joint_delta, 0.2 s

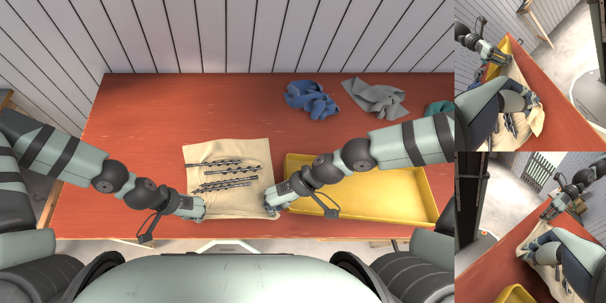R joints 113 45 26 132 12 -9 -108, 255 -129 900, -23 0 -97, -4 100 0, 0, tips 11 37 105, 18 44 106, 4 43 106, -11 38 102. L joints 104 39 27 140 3 17 -109, 240 89 881, -8 0 -100, -8 100 1, 0, tips 12 -41 104, 20 -46 107, 3 -40 106, -11 -38 102. Torso joints 801. Base. Head 0 62. Camera 119 0 1515, 47 0 -88, 0 -100 0

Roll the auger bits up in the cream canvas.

R491502496502497511495500t507541473i497474485m500486491r500500500 L500499499494502487506500t506464474i495529484m502515491r500501500 B500500500 E501499
